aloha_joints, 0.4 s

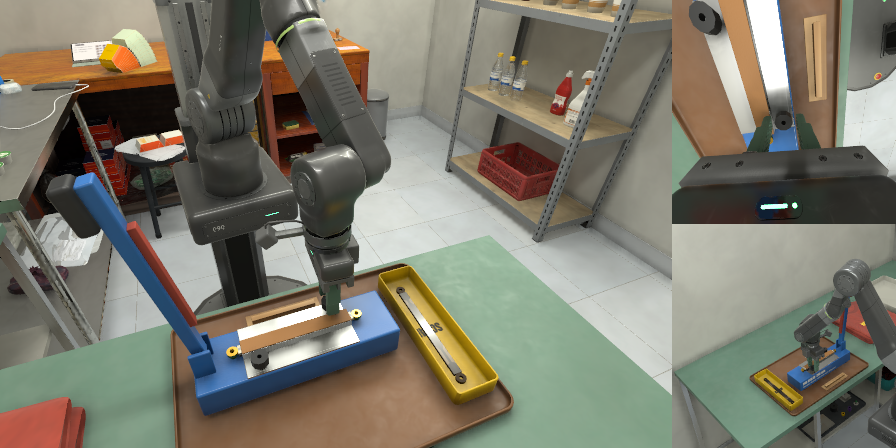R joints -13 42 95 0 43 -68, 525 45 96, 0 0 -100, -99 15 0, 34. Torso joints 484. Base. Camera 928 -133 573, -73 35 -59, 44 90 -1
[-0.235, 0.737, 1.649, 0.005, 0.756, -1.187, 0.31, 0.484, 0.000, 0.000, 0.000]

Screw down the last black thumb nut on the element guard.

[-0.237, 0.736, 1.652, -0.001, 0.752, -2.056, 0.31, 0.484, 0.000, 0.000, 0.000]
